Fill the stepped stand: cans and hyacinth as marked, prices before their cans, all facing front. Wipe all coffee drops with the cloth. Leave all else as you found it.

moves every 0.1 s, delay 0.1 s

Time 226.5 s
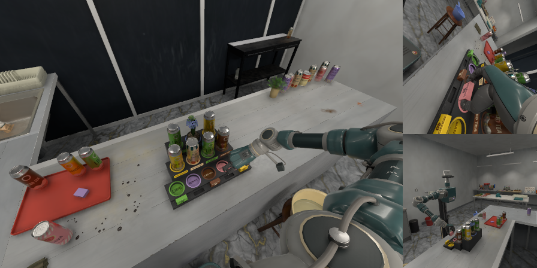C547 R536662342478595521414491450045t515515624i524575625m506575625r490542556l478542551e605565300 E472546

R499511500
hold
R499499498t500514498m500492497r500501500
hold
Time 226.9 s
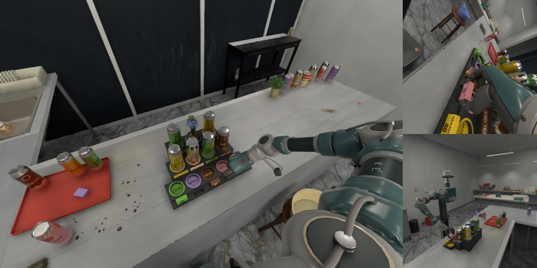C547 R536667342477595522414491449045t515515624i524575625m506575625r490542556l478542551e603566301 E472546

hold
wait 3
R499499499
hold
hold
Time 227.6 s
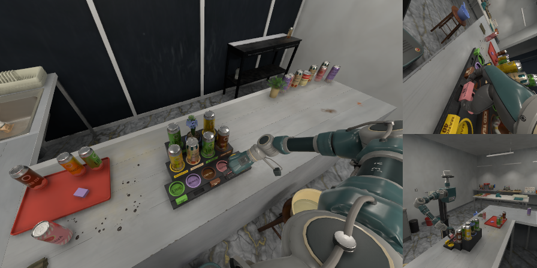C547 R535667342477595522414491449045t514515624i524575625m506575625r490543556l478542551e603566301 E472546

hold
R499503498498501501500
R499506497496502501500
R499507497
R499505498499501500500
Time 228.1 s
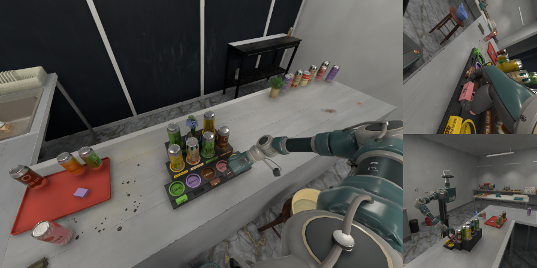C547 R535668342477595519413489451045t514515624i524575625m506575625r490543556l478542551e602567302 E472546

R501503499501501499500
R502501500501501498500
R501500499502502495500
R498500498502502492500
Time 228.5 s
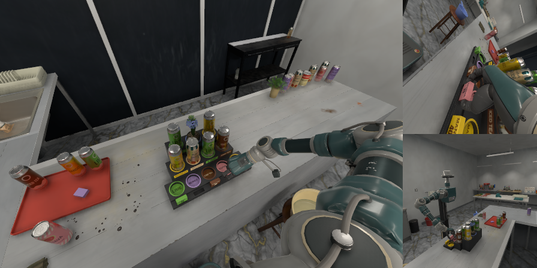C547 R536670342480596521412492453045t514515624i524575626m506575625r490543556l478542551e602567303 E472546

R498500498498502491500
R498500499492501492500
R497499502488500493500t502514498m500493498
R496500503486500493500
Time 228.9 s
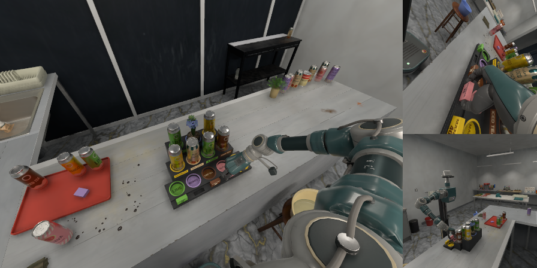C547 R535670342491599513411498454045t514515624i523575626m506575625r490543556l478542551e600567306 E472546

R496500503487500493500
R496500502489500493500
R497501501493500496500
R497503500
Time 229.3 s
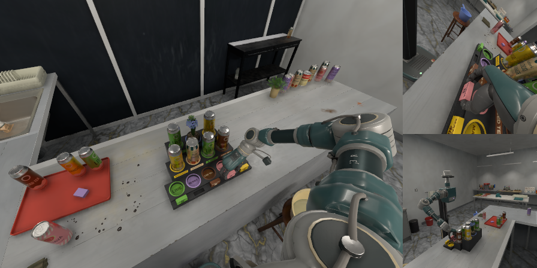C547 R534671343500600497411499454045t515515624i523575626m506575625r490543556l478542551e594569311 E472546

hold
R499501499
hold
R499500499
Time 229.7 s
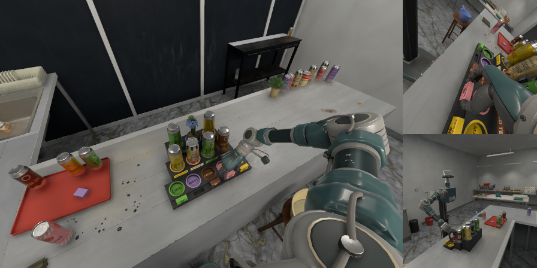C547 R534672343500600497411498454045t515515624i524575626m506575625r490543556l478542551e593570312 E472546

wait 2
Rt501511499i500494499m500495499
Rt500504500i500498500m500498500
Rt500499500i500501500m500501500
Rt500499500i500502500m500501500
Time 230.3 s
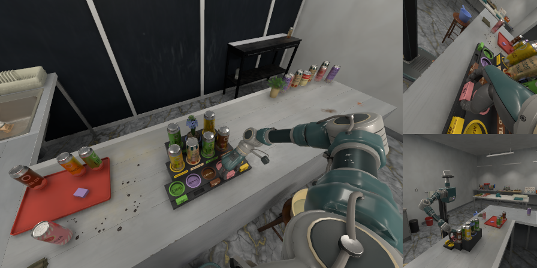C547 R534672343500600497411498454046t515514624i524575626m506576625r490543556l478542551e593570312 E472546

Rt500499500i500502500m500502500
Rt500498500i500502500m500502500
Rt500497500i500503500m500503500
Rt500498500
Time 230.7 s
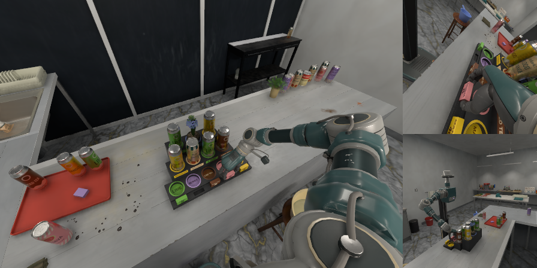C547 R534672343500600497411498454051t515512624i524578626m506578625r490543556l478542551e593570312 E472546

Rt500501500i500503500m500502500r500500503l500499501
Rr500499504l501498505
R499497499t500499500i500503500m500503500r500498507l501499504
R498487498500500499500i500503500m500503500l501499506
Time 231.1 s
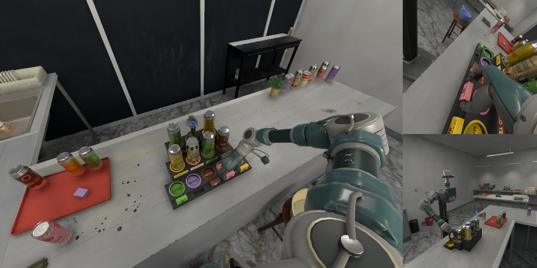C547 R534672343500600497411498454054t515512624i524581626m506581625r490542560l478540554e593570312 E472546

R494475497501500499500m500503500r500500503
R483467492t500496500i500505500m500505500r500500502l500499504
R470466487i500504500r500500502l500500502e502488500
R457473484500499500500
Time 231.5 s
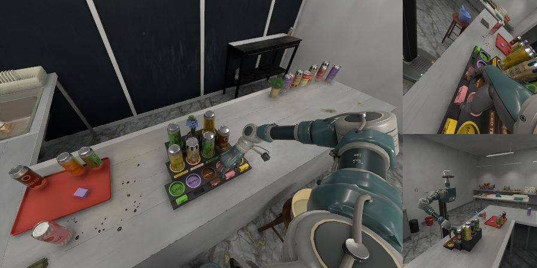C547 R531664342501600498411500454060t515509624i524585626m506585625r490541564l479539558e595567310 E472546

R449482482500498500500r500499501
R446489480
R445492479500499500500
R445493479500499501500e471500522
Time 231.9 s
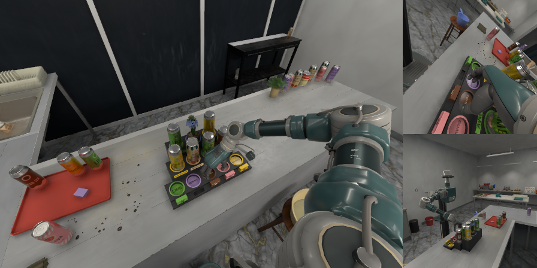C547 R513655335501600498412500453065t515507624i524587626m506587625r490540566l478539560e591565314 E472546

R445493479501498501500
R445492479
R445492478e462499521
R445492479500499501500e457496521
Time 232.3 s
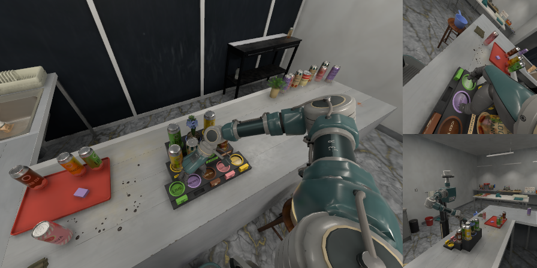C547 R491653327501600498413500451065t515507624i524587626m506587625r490540566l478539560e578565323 E472546

R445493479500498501500e454498519
R445493479e454498516
R446492479501499500500e453499513
R446492479501499500500e451498510
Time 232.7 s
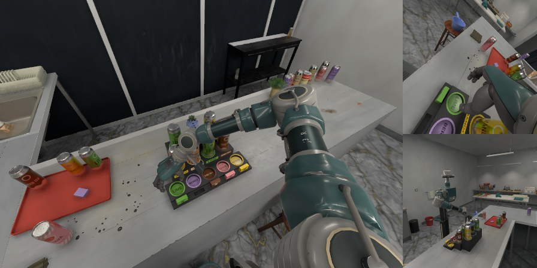C547 R466650317501600498414500449065t515507624i524587626m506587625r490540566l478539560e554563332 E472546

R446492479500498501500e448498507
R445493479e446497504
R446493479501499501500e448497501
R446492479501499501500e447499497
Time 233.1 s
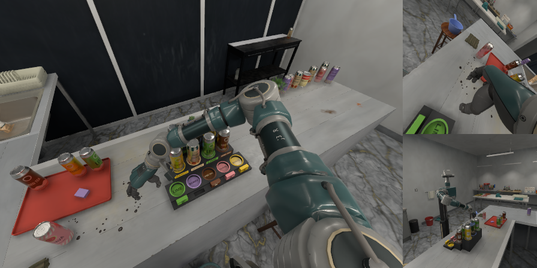C547 R447648310501600498415500447065t515507624i524587626m506587625r490540566l478539560e538562334 E472546

R446492479e450502494
R446492479500499501500e449505490
R446494478500498500500e451506487
R446492479e452506484
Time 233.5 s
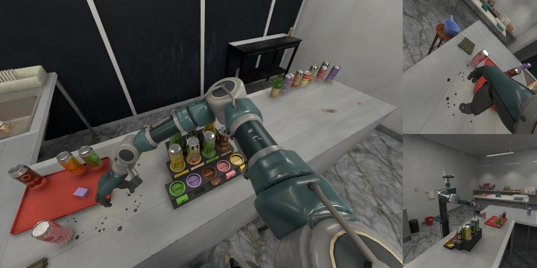C547 R425644302501600499416500446065t515507624i524587626m506587625r490540566l478539560e517561331 E472546

R447495479501499500500e453509481
R450493481501499501500e456507479
R456494482
R466495486
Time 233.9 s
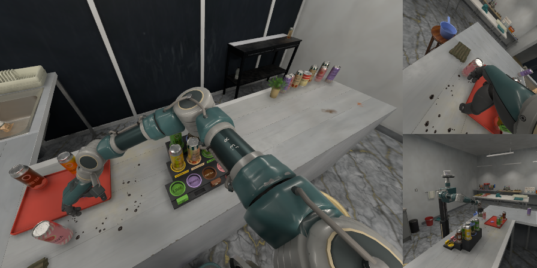C547 R402642293501600500417500444065t515507624i524587626m506587625r490540566l478539560e494564321 E472546

R476497490e483515487
R488498495
hold
hold
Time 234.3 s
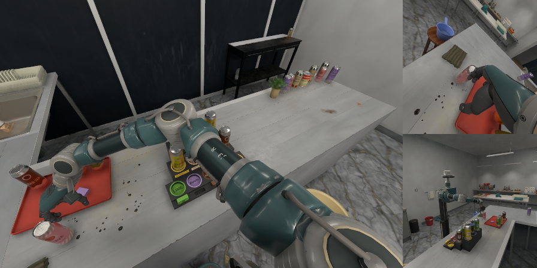C547 R393640289501600500417500444065t515507624i524587626m506587625r490540566l478539560e489568318 E472546

hold
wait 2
R501500499
R502501499
hold
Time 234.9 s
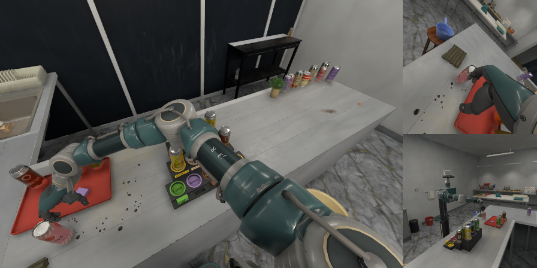C547 R393640289500600500417500444065t515507624i524587626m506587625r490540566l478539560e489567318 E472546

hold
hold
B500504500
B500514500
